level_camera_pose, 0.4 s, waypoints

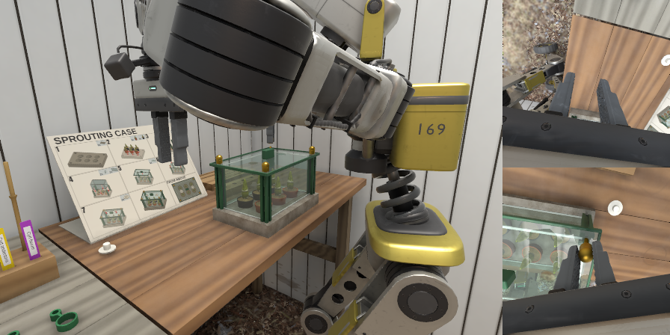R 65 150 986, 0 100 0, 26 0 96, 18. L -131 93 449, 0 100 -1, -79 0 61, 31. Base. Camera 1156, -1 25 97, 100 2 0
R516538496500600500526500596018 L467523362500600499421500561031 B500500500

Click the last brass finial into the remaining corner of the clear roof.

R516539497500600500526500596009
